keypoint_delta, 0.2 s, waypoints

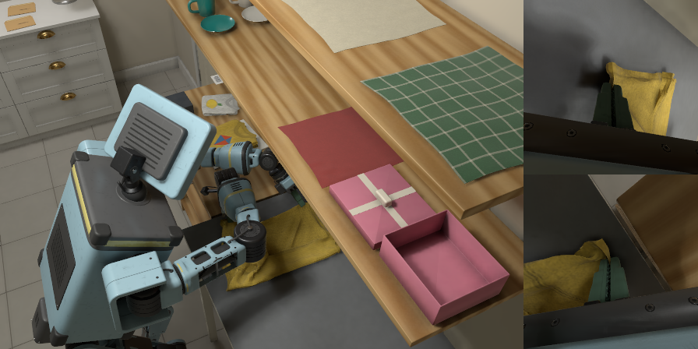R -148 1434 1210, 0 100 1, -3 -1 100, 3. L 117 1420 1267, 55 74 -39, 23 -58 -78, 2. Base. Camera 1449, -2 71 71, 100 2 0

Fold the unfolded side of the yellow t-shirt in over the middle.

R500502500500500505500500496 L500500500499503504501498497
